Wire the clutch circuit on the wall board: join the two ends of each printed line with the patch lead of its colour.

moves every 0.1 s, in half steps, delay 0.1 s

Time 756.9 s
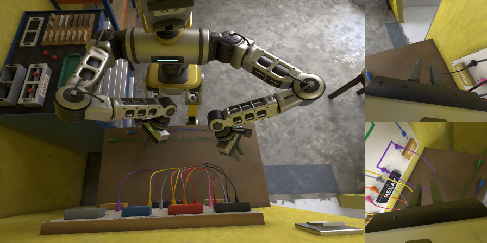C568 R456688294452569446441520578022e423613308 L558687288558570458449491414022e593624324

R410558547509530505500 L490544566509468495500e458512462
R413558548509530505500 L486548567508470497500e448500459
R414558546511532504500 L482552565506470498500e446506461
R414558546511532504500 L481560563506470501500e447516465
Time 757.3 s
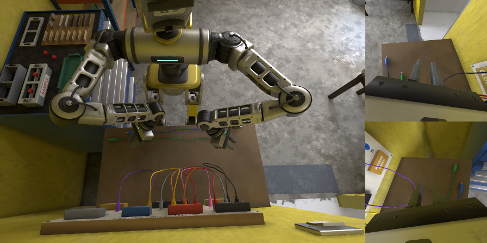C568 R439699303440570461457512589022e415619308 L556696300566570474467496406022e586625317

R416560548510530503500 L481566560504472499500e451536470
R417560547510530503500e466524511 L480568556504472499500e459554476
R422558540510528503500e451534518 L481570550503474500500
R430556534508524501500e446540522 L486570541501478502500
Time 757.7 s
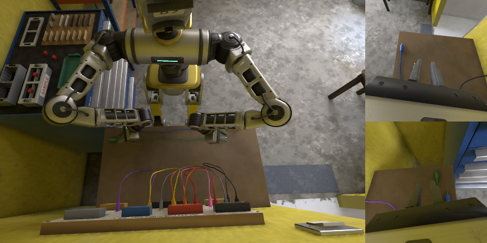C568 R420712313432571481478505598022e405627310 L551710313570570491488500401022e575633310

R438552528506518501500 L495562532500484500500
R452540517504512502500e457532523 L506550521500490500500
R468528507503508500500e458532525 L513534510501494502500
R480518503e470526521 L511520504
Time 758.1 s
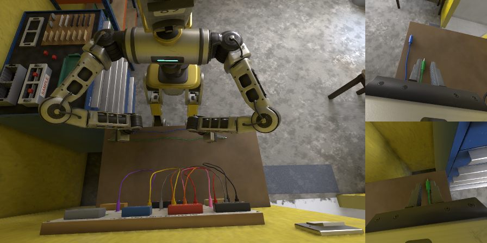C568 R407723318429571494491500600022e392636316 L551723319571570500499500400022e572644310

R489508499e484514512 L508510501
hold
R500502500
hold
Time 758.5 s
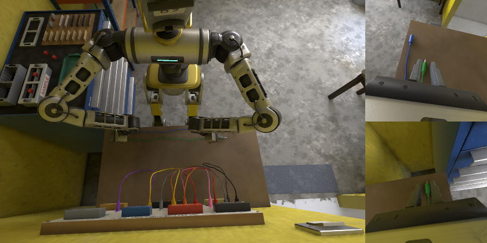C568 R406724318430571494492500600022e390638318 L553724319571571500500500400022e573645310

hold
R499516498e496520505 L502516499500504500500
R496534495500498500500e495536509 L502534499500510500500
R496544495e501540507 L502544499500510500500
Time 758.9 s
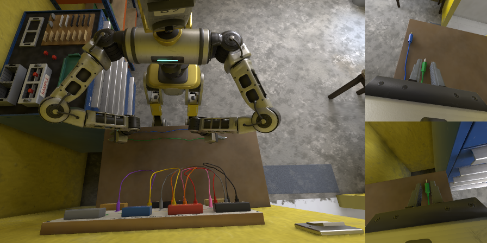C568 R406727318430571494491500600022e390640318 L553727319571571498497500400022e572646310

R498544497500498500500 L502544499500508500500
R499534498 L500536500
R500522500e499520506 L501524502
R500512500
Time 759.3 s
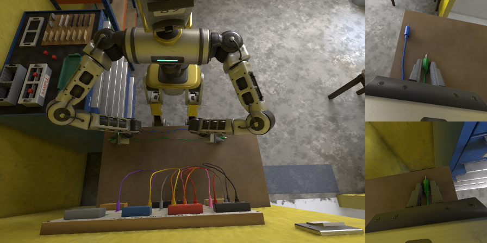C568 R405735317429571493490500600022e391647319 L553735319571571495493500400022e570651311

hold
L500504500
R500502500500500500478 L500504500500500500478
hold
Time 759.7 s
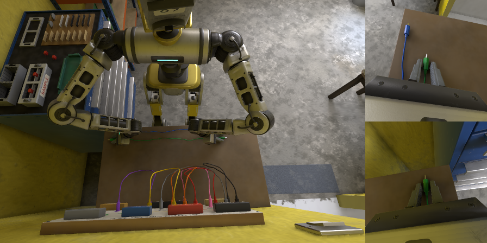C568 R405735317429570493490500600021e391649320 L553735319571570495493500400012e569652311

hold
hold
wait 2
R502492499 L500492500
R500476497 L499476498
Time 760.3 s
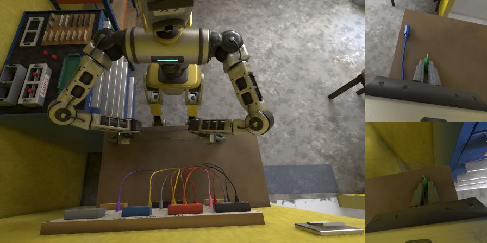C568 R405735317429570493490500600012e391649319 L553735319571570495492500400012e569652311

R500450490499496498500 L494448495501502502500
R499432483499492498500 L484426489500506500500
R497426464497486500500 L471414479502514499500
R495428445496480501500 L457412468503520498500
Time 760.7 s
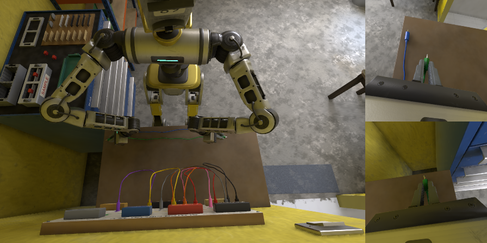C568 R406726315430571490487501599012e387642320 L551725318570571493490500400012e571645310

R499436430492474499500 L444416460504526499500e456436479
R501444423490468497500e492470503 L436422456503530500500e440420478
R507448424488464497500e487454513 L432426454500534500500e429414484
R513450429488464494500e482462519 L428430457499534498500e437424491
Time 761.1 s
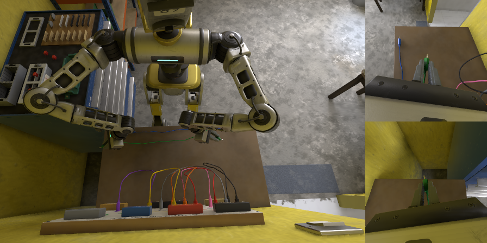C568 R406712301434571474468506595012e383631322 L540707310568571482472502404012e563631305

R521450433488464494500e474478525 L427434458498534501500e437426501
R525452438487466493500 L425438459498534501500e446424506
R529452442485466491500e477480526 L425438459497534502500e453442511
R533450444488464491500e473494531 L424440461497534502500
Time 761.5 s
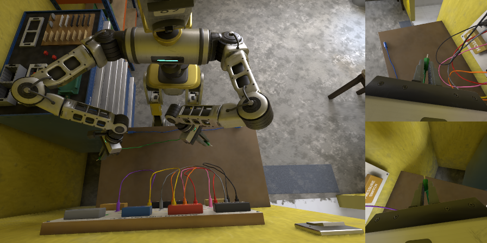C568 R411700285450570449443518580012e378623328 L522691299560571462445501416012e547611305

R535448447490464490500 L422440459497534502500
R535450450489466489500 L421442457497534502500
R534448453489466489500 L423444456497534502500
R537448456490466487500 L422448455497536502500
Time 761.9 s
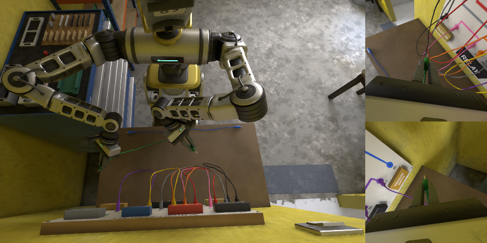C568 R417690275468568434428527563012e373621333 L507679291548571449428499431012e542605307

R536448459492466486500 L420450453498536504500
R535450460492464486500 L419452451498534504500
R533450461493464485500 L420458446498534504500
R531450465495466486500 L420464443498534504500
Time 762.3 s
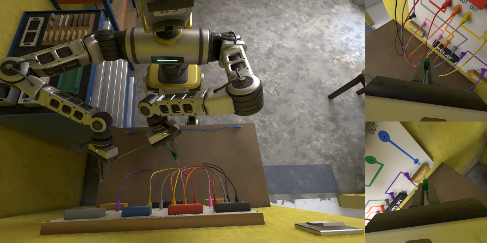C568 R425678265493565424417538540012e369619340 L490668281532571437413496452012e538600309

R530452467496466485500 L422470439498534504500e485510497
R529454469496466485500 L424476435498534504500e487518493
R527456469496466485500 L428486430498532504500e485520494
R525460468499468486500e501492502 L434492428498530504500
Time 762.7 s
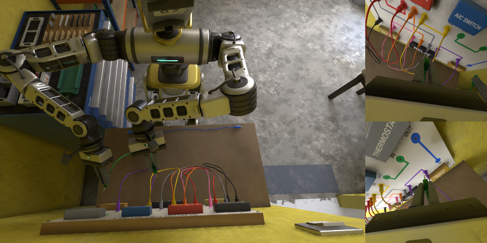C568 R433667257523562425414550514012e367616345 L471661266511571430403493478012e534603309

R521466466499474488500 L447496432500526503500
R516474465498480491500 L461498437500520503500
R510484464498488494500 L478502446498512501500
R505492468500494497500 L490504457500506500500
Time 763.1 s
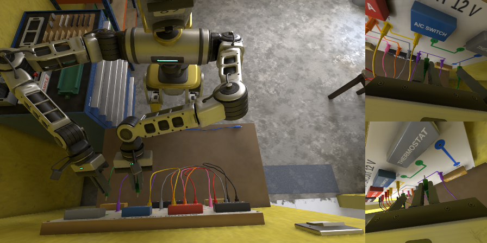C568 R437660250541558430418557499012e369614342 L460659251498570429401491495012e530607308

R502500476 L496502472
R502500486 L501500484
R501500494 L501500494
hold
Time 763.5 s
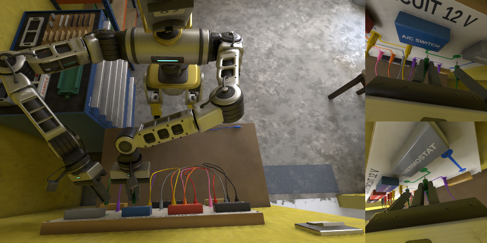C568 R437659245543558431418557498012e371613340 L460660246496571429400492497012e529608307

hold
hold
hold
hold
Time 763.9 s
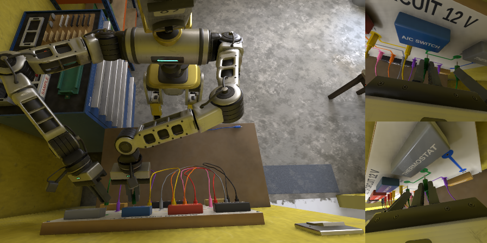C568 R437659245543558431418557498012e371613339 L460660246496571429400492496012e529608307

hold
hold
hold
R498502491 L500500490
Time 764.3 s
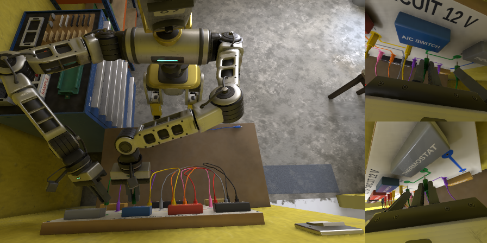C568 R437659245543558431418557498012e371613339 L460660246497571429400492496012e529608307

R498502481497498500500 L501500482
R500500477 L501500479
R500500480 L501500482498500501500
R501500482 L501500482
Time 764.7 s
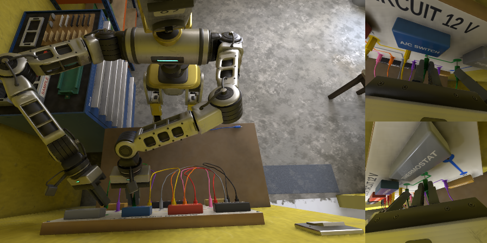C568 R437660242543557430418557496012e372614338 L460660243497571429400491496012e528609307

R500500480500502500500 L502500480
L504500482
R499500488 L505500486497498500500
L503500490497498500500
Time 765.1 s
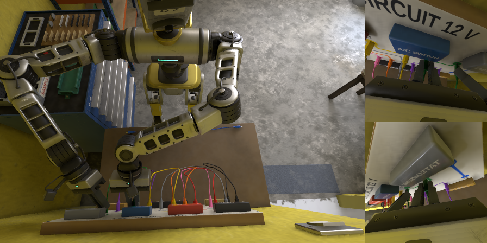C568 R437660240543558431418557497012e373614336 L460660240496571429400491497012e528611307

hold
R497500490 L504500489
R496500482 L506500482
R496500472497502500500 L509502473497498500500
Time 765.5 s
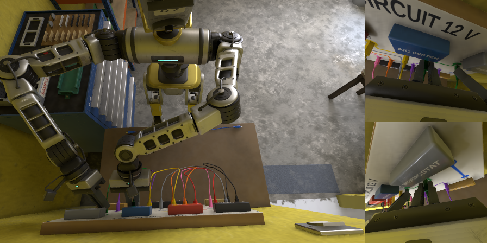C568 R437660240543558431418557497012e373614336 L460660240496570429400491496012e528611307

R495500468 L510502467496498501500
R494502466496504501500 L510502464494498499500
R494502472
hold
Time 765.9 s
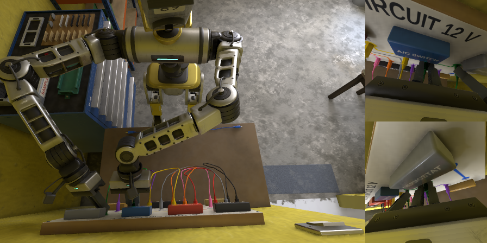C568 R437660238543558431418557497012e375615334 L460660239496570429400491497012e527611307

hold
hold
hold
hold
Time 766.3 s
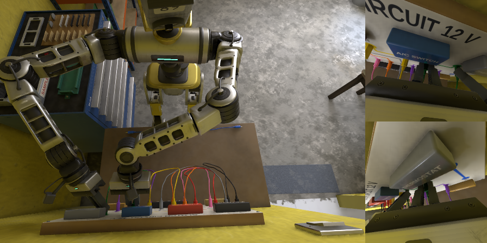C568 R437660238543558431418557497012e375615334 L460660239496570429400491497012e527612307

R495500474 L509502475
R496500488497502500500e501492502 L506500488498498501500
R498500501 L501500502500498500500
R500500503 L501500504
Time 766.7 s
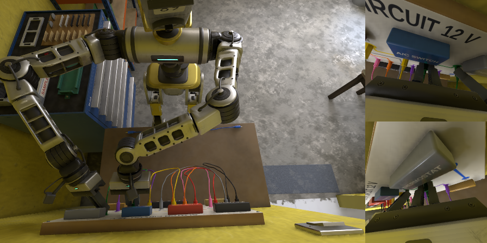C568 R437660238543558431418557497012e374613335 L460660239496570429400491497012e528611307

R500500503500500500500
hold
hold
hold
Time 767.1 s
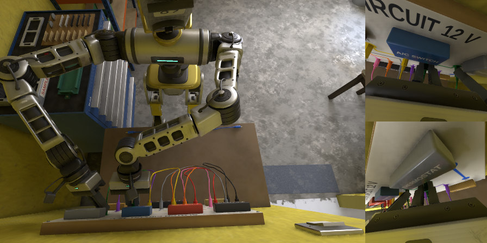C568 R437660238543557430418557497012e374613335 L460660239496570428400491497012e528611307

hold
R500500503500500500510 L501500504502500499510
hold
R500500503500500500505
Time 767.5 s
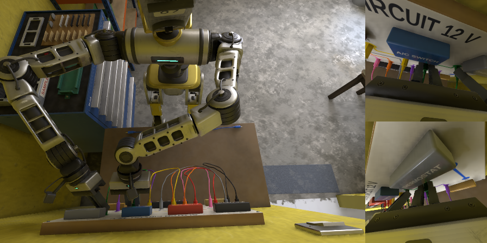C568 R437660238543557430418557497016e374613335 L460660239497570429400492497022e527611307

R496496505 L501494504
R494492512 L501490512
R489488529501504502500 L509486531500496500500
R486488544501508504500 L520486548500492500500
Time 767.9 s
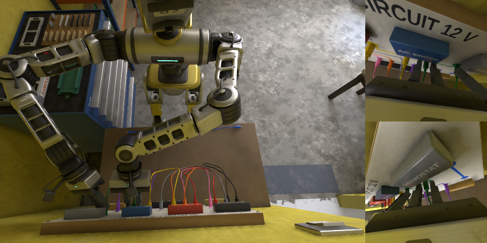C568 R437659240543557430418557497021e373613337 L460659240497570429400492497022e528610307

R489496554500514510500e475500537 L539498563500484500500
R491508557503522513500e483512524 L555514571500476500500
R495520552502528516500e493510508 L568528571502470499500
R498526547502532516500e504496495 L576538568502466499500
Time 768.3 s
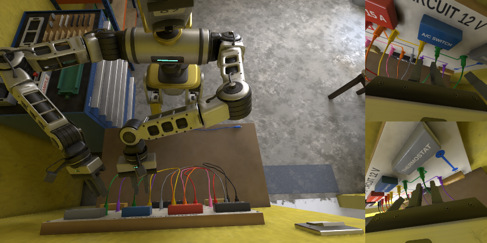C568 R434658251532560427415552506021e368613343 L468658253504570429401491485022e534604308

R502530544504532518500e516492478 L579542565502466499500
R503532543505532516500 L579542565502466499500
R504536545505532516500 L579544565502466499500
R504540545507532515500 L579546565502466499500
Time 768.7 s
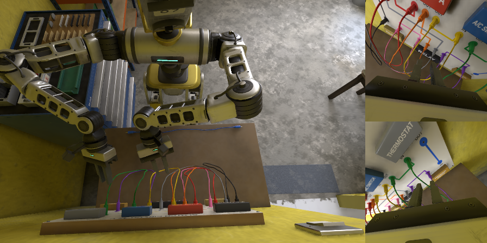C568 R434665262503565424413539530021e373612337 L486667270524570433409492459022e541604308

R506542546507532515500 L580546564500466497500
R506544546508532514500 L580546564502464496500
R505548549509532511500 L582548566503464498500
R505550552509532511500 L580546564502466499500e513502500
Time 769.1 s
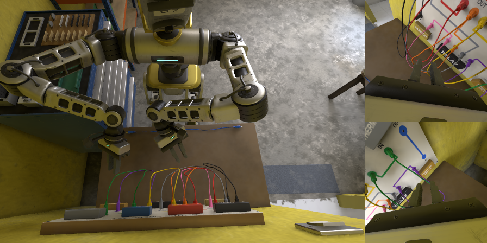C568 R435675272478568430419528552021e383613326 L503677284541570442422493437022e546608306

R505552555509532511500e562514446 L579548563503466498500e508498501
R506552556509532508500e566512451 L579548563503466498500
R504554558509532508500e562520456 L582550560502466499500
R503554559508532507500 L581550559503464500500
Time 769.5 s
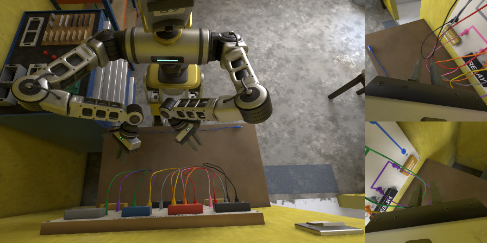C568 R436684283460569440431520569021e393615317 L518686297553570453438495422022e548609306

R502554562508532507500 L580548557504464499500
R502554564508532504500e548542473 L580548557503466498500
R502554567508532504500e550530476 L580550557502466499500
R501554570508532504500e552524479 L580552557503466500500
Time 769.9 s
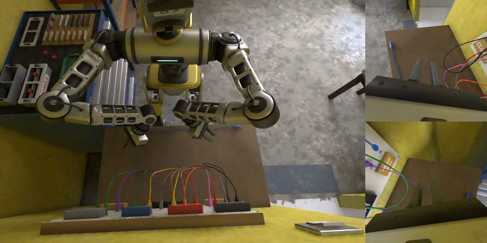C568 R437698298443570458451512586021e408625309 L538698311565570472463497407022e559619305

R498554572510532503500e545532486 L580552557503464500500
R496552574508532501500e530542489 L579550555502464499500
R494552573508532501500e520554497 L577548554502466499500
R492552572507532502500e507558499 L576550552503466500500e575540531
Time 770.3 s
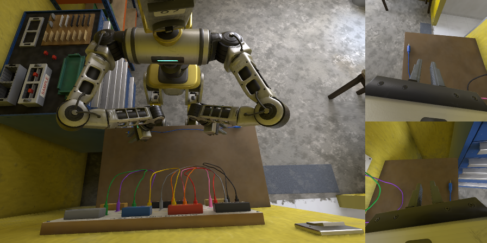C568 R436709314433571477473506596021e415634307 L556710323570570491489498401022e572627309

R491548563506528501500e499556506 L571548549503470500500e586550542
R489546551506522501500 L562546541503476500500e585554553
R484540535504516499500 L551538529500482500500e566542550
R480532520503510500500 L539532518500490500500e549534543
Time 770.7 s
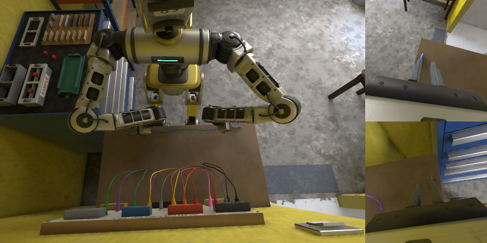C568 R434719325429570492490501600021e415643308 L569719332570571506508500400022e586636317

R482522509502504499500 L525522509500496500500e533522530
R488512504 L515512503500498500500e518514519
R494506502
hold
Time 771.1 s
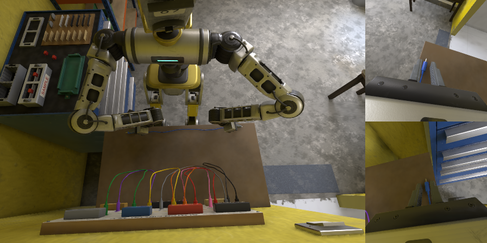C568 R430724328429571496495500600021e412646309 L575724335570571510514500401022e593641324

hold
L500500500
R500502497 L500504500
R498516497 L503518500500506500500e501518504
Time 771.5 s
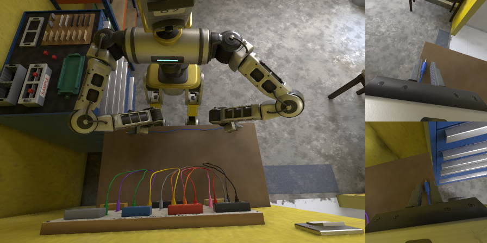C568 R430724328429571496495500600021e412646309 L575724335570571510514500401022e593641324

R495532496 L503532500500510500500e502534509
R498542497 L503542500500510500500e496536505
R498544497 L502544499500508500500e494536505
R499536498 L500536500e498530507
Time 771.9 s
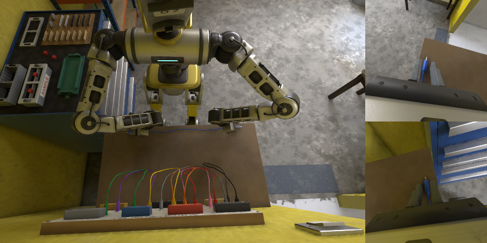C568 R430731328429571496495500600021e413649310 L576731335571570505507500400022e593647325

R500524500 L500524500e501520507
R500510500 Le502510506
hold
R500502500500502500479 L500502500500500500478
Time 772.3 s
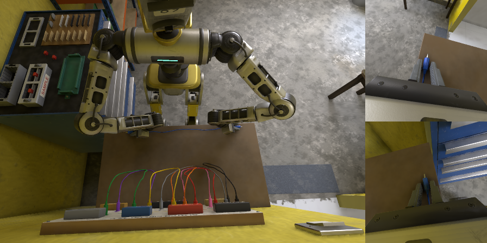C568 R429735327429571496495500600021e414653310 L576735335571570505506500400022e593652326

hold
hold
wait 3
R500492500 L500492500
R502478499 L497478500
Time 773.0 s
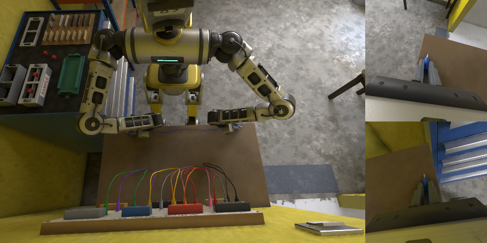C568 R429735327429570497496500600012e414653310 L576735335571570504506500400012e593652326

R501454494500496500500 L489454496498502501500
R499436488500492500500 L477434490497506500500
R497434477497488500500 L457428478494512499500
R493442465497482500500 L437434468492518499500
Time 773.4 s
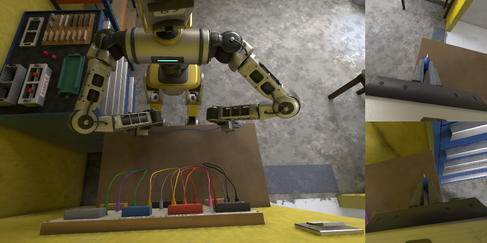C568 R430725326430571494491501600012e412647309 L572724333571571501503498400012e594648326

R490454455497478500500 L421446460490522500500e437490445
R489464450496476501500 L413454456488524501500e410478433
R489470447494474499500 L409458454487526503500e389456429
R488472446494472499500 L407458456487528503500e377438436
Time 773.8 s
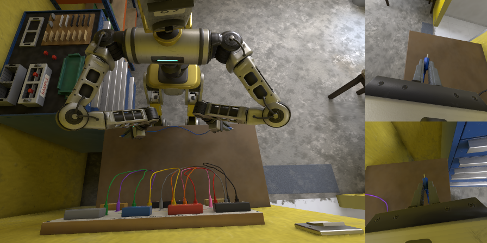C568 R428715316432571480475504597012e409636309 L555713324569571483486490401012e581644315

R485472445496472498500 L407458458485528504500e375428450
R485472445496472498500 L407456458485528504500e377418469
R487472444494472499500 L407454458486528505500e386414487
R487472444493472498500 L407454458485528507500e410432499
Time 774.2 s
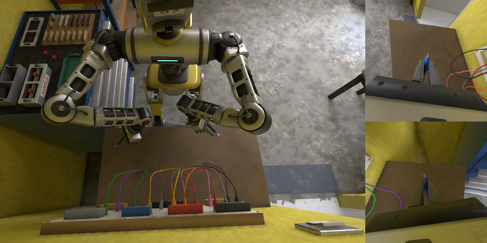C568 R425709304439571463455507589012e404626310 L534703315561569461466479408012e555628304

R487472447495474496500e451474528 L407454458486528508500e425440508
R487472447495474496500e434494536 L407454458486528508500e433438514
R487474447495472496500e429504542 L404452458486530508500e447448516
R488474449495472496500e430506547 L404452458487530510500e464462515
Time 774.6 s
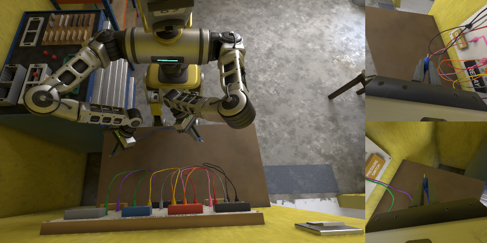C568 R422703292450570449438512578012e394620316 L514693306547567443449467420012e537614305

R488472449494474495500e437508549 L407452458487528510500
R489474450495474494500e442504550 L406454457487528510500
R489476450495472494500e447508552 L406454457489528511500
R490476452495472494500e448508553 L406454457490528513500
